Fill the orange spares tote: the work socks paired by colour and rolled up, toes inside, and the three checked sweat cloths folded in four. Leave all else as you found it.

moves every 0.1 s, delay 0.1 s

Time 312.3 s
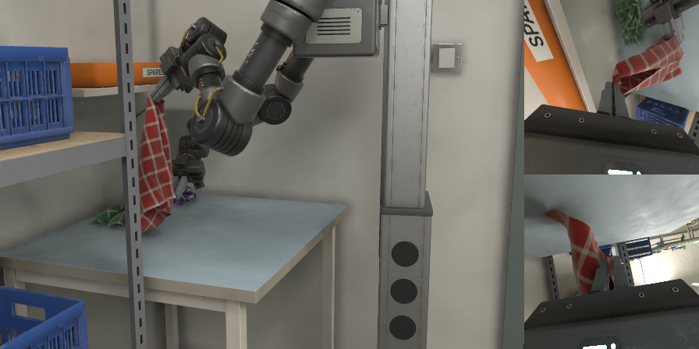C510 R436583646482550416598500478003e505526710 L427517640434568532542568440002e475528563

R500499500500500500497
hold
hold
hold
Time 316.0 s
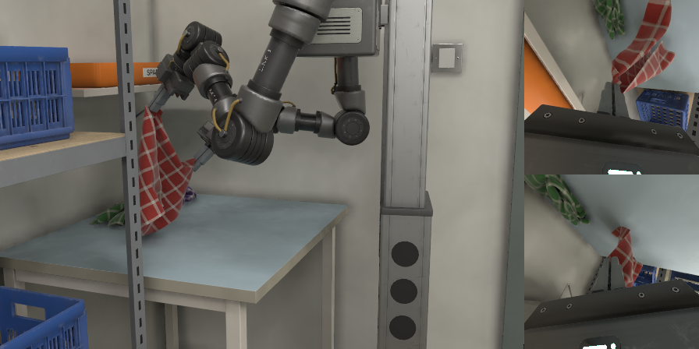C510 R448563662433571479570552452002e560541682 L428524627440575529536557426002e488534560

R510465518511503494500e490501498 L503517478493505497500
R510464518509503494500e487499477 L504517479492505497500
R510464515506502495500e486498462 L504517481492505496500
R510462515505502495500e482497464 L505516482492506496500
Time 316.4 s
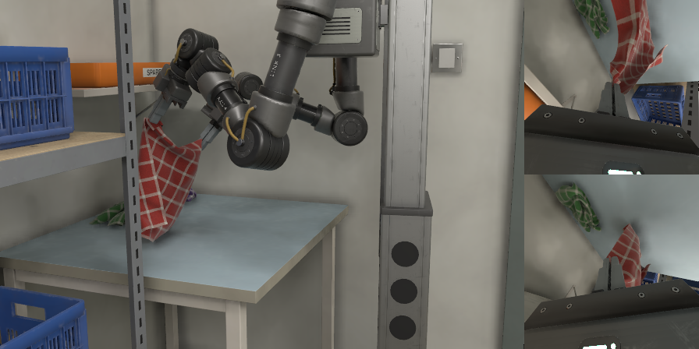C510 R453549669438577490572553456002e556541674 L430531619446580525533547418002e496537558

R509466512503501495500e481498478 L505514485492505497500
R506472511e481499496 L504511489493504498500
R503482508502500498500e486501508 L503507493495503498500
R502489505e491502513 L502505496
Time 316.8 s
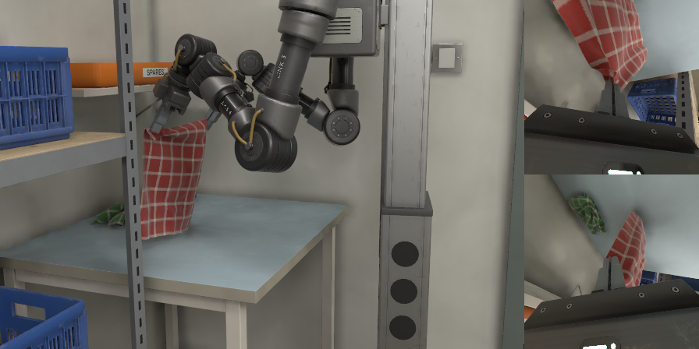C510 R456538672441581493575550456002e550540670 L431536614450584521529539412002e498538557

R501494503e494501511 L501502498499501499500
Re497501505
hold
hold
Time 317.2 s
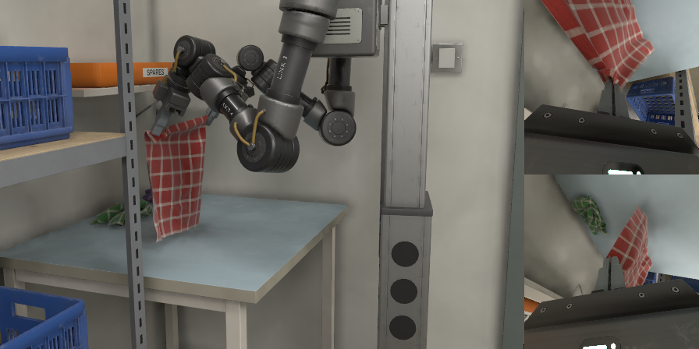C510 R456536673442581493575550457002e548541673 L432536613451585520528537412002e499538557

hold
hold
hold
hold
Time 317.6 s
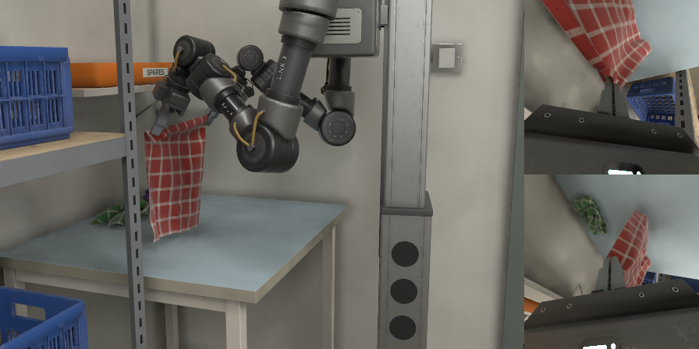C510 R456536673442581493575550457002e548541673 L431536614451585520529538412002e499538558

hold
hold
hold
hold
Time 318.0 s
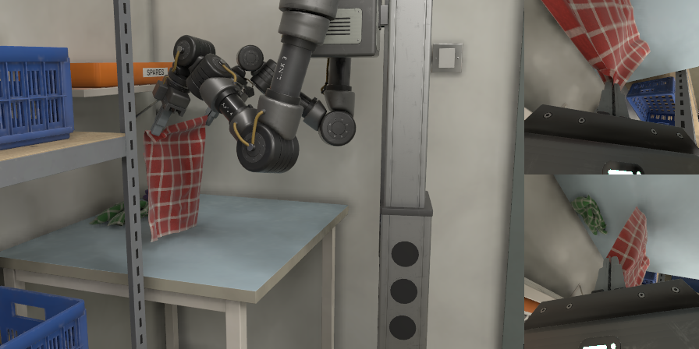C510 R456536673442581493575550457002e548541673 L431536613451585520528538412002e499538558

hold
hold
hold
hold
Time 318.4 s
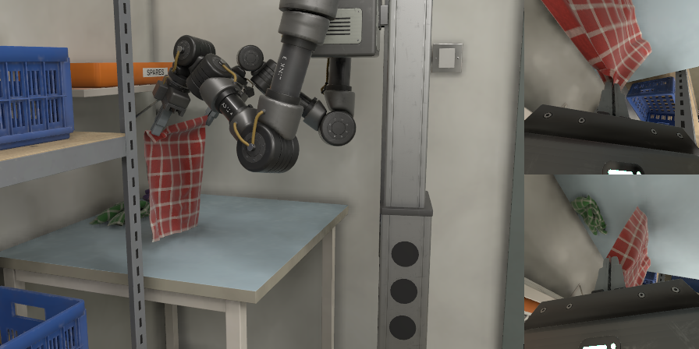C510 R456536673442581493575551457002e548541673 L431536613451585520528538412002e499538558

hold
hold
hold
hold
